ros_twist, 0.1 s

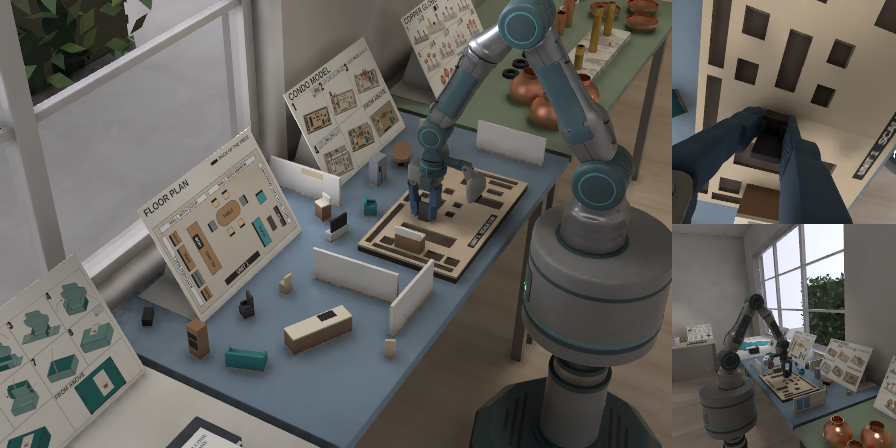R 435 -68 38, 0 0 -100, -97 25 0, 26. Base. Camera 128 1948 1463, 22 -78 -58, -97 -26 -1

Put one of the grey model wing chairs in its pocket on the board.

twist: {linear: {x: 0.000, y: 0.000, z: 0.000}, angular: {x: -0.02, y: 0.02, z: 0.00}}
gripper: {position: 0.041}
cmd_vel: {linear: {x: 0.000, y: 0.000}, angular: {z: 0.00}}
